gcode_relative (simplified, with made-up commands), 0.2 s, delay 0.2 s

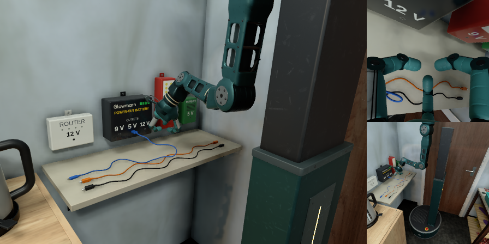R 479 -36 96, 48 -26 -84, -15 -97 21, 26, tips 0 -21 136, 18 10 136, -18 11 136. Base. Camera -363 542 433, 75 -60 -29, -62 -79 5

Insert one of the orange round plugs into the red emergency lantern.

G91 G1 X-8.9 Y-29.2 Z-4.7 A0.2 B0.9 C-8.0 S25.5
